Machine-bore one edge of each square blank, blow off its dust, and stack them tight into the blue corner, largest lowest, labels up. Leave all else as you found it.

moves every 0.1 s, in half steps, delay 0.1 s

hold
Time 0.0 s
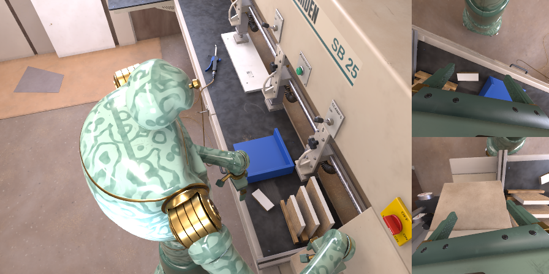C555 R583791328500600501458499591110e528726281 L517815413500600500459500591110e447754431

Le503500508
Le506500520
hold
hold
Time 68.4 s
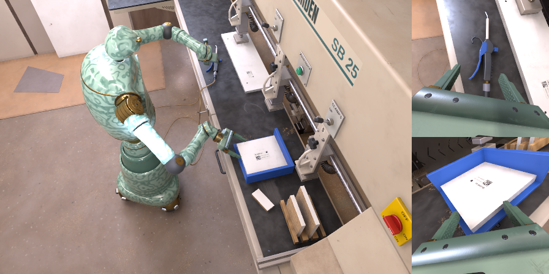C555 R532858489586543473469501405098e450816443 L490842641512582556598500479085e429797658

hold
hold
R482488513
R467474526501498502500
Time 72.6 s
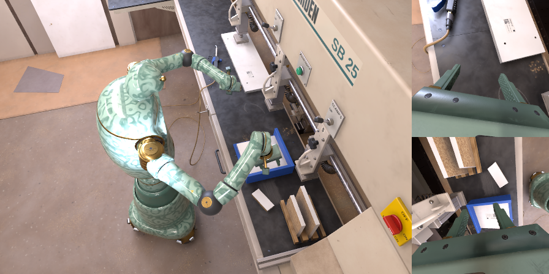C555 R557799423530595508407531480055e495778370 L524842576512582556598500479085e464797589

B513443500
B512449500
R499498503 B511456500
B509463500
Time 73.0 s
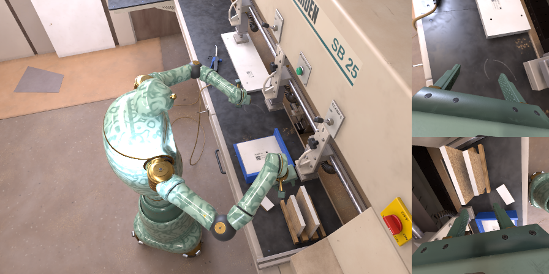C555 R568799401530595508407531480055e505778349 L535842554512582556598500479085e474797569

B507471500
B505480500
B503490500
hold
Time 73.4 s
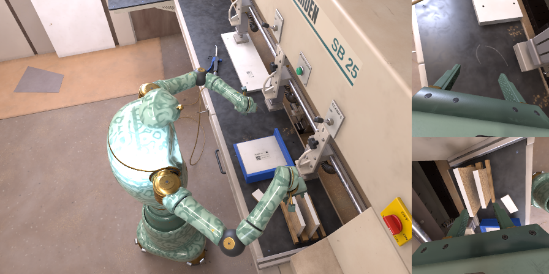C555 R573799391530595508407531480055e510778341 L540842544512582556598500479085e478797561

hold
hold
hold
hold
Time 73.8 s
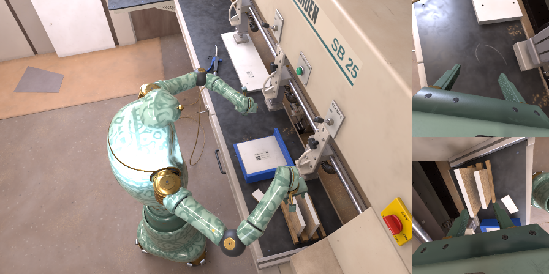C555 R573799392530595508407531480055e510778341 L540842544512582556598500479085e478797561

hold
hold
R531524504495500515500
R566550508493500530500
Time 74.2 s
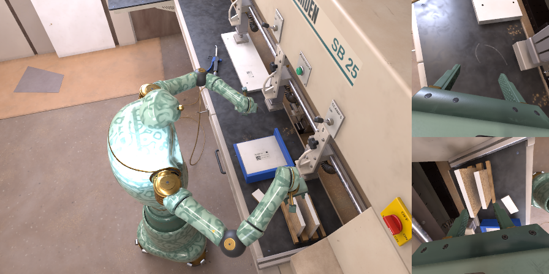C555 R573799391529595507407530480055e512778344 L540842544512582556598500479085e478797561

R580562511492500536500
R576560512491500534494
R552558508492500524500
R529560505494500513493
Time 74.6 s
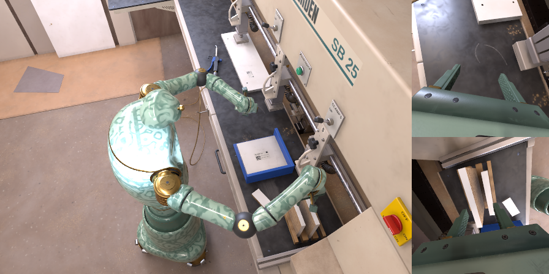C555 R589811394504600502402504479049e524778366 L540842544512582556598500479085e478797561

R514562500496500505500
R506562499498500501500
R502544499
R499518498
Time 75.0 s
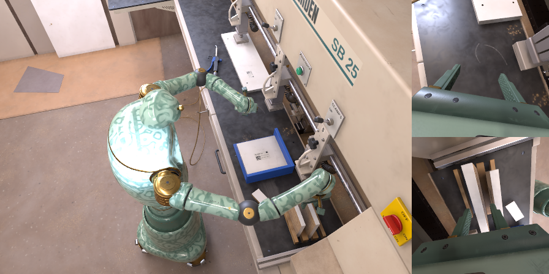C555 R592823394499600500402499479042e525782370 L540842544512582556598500479085e478797561

hold
hold
hold
R500500500500500500460
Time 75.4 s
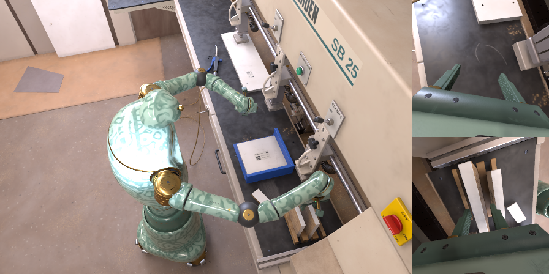C555 R592825394500600500402500479042e525783369 L540842544512582556598500479085e478797561

R500500500500500500460
R498498501500500500463
R497498499
hold
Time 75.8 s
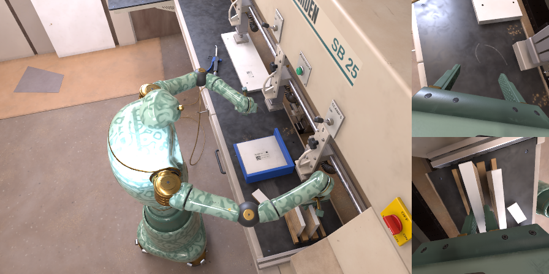C555 R592825394500600500402500479017e525784370 L540842544512582556598500479085e478797561

hold
R499466498
R498436501500498500500
R492424514502486492500
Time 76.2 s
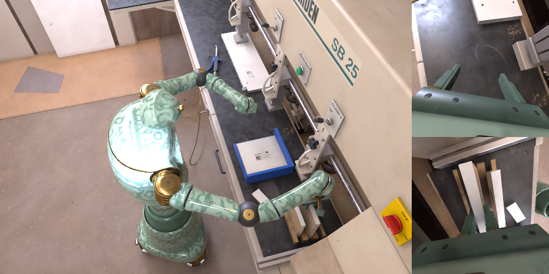C555 R592820394500600500402500479018e525780370 L540842544512582556598500479085e478797561

R485434528504470483500
R472446546505458478500
R461458562507458474500
R449468577508470471500
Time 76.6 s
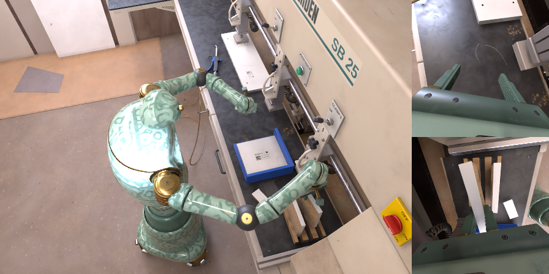C555 R587809403515599505412515455018e523780362 L540842544512582556598500479085e478797561

R440472585510484470500
R434478586511500472500
R431482586514512473500
R431488586515520474500
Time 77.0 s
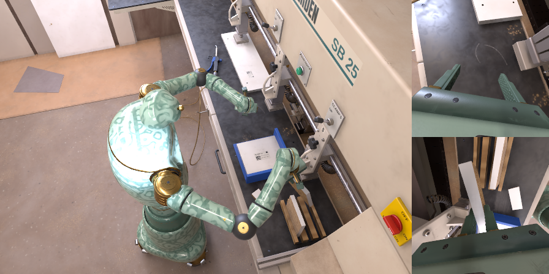C555 R576804418533594511419534453018e520782358 L540842544512582556598500479085e478797561

R428490585517522475500
R428492585519522474500
R427494583518520472500e516502533
R426492582515516472500e522496550
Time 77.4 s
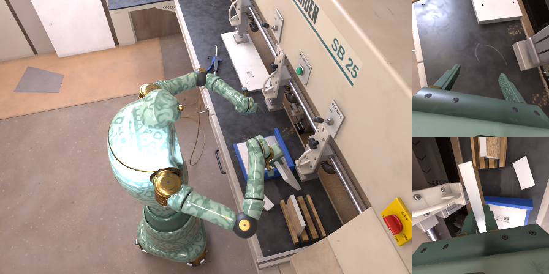C555 R559803438555582515422557473018e522783361 L540842544512582556598500479085e478797561

R426492582515512472500
R426492582514508470500
R431492574510502470500
R454492547506500482500
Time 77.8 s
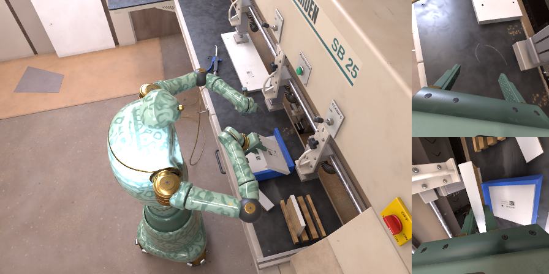C555 R544802454572567518435574483018e527778376 L540842544512582556598500479085e478797561

hold
R497498499502500499500
hold
hold
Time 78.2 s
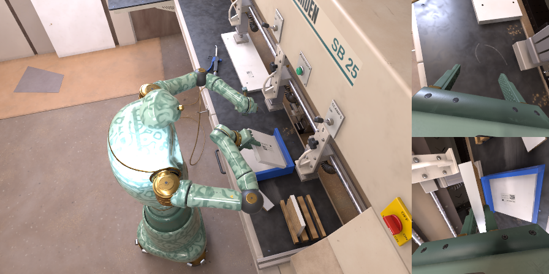C555 R542802456574565519437576484018e528777379 L540842544512582556598500479085e478797561

hold
B499503500
B498508500
R498496501 B497514500
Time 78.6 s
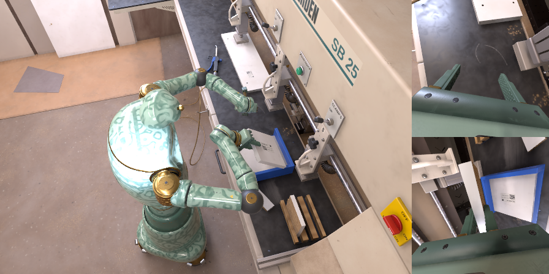C555 R542802457574565519437576484018e527777380 L540842545512582556598500479085e477797562

B496519500
B495525500
B494530500
B492535500
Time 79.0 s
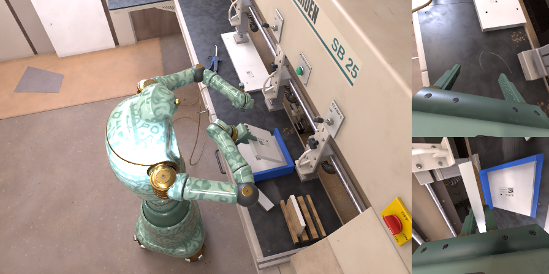C555 R537802466574565519437576484018e523777390 L535842554512582556598500479085e473797571

B491540500
B491544500
B490547499
R500496500501500497500 B489550499
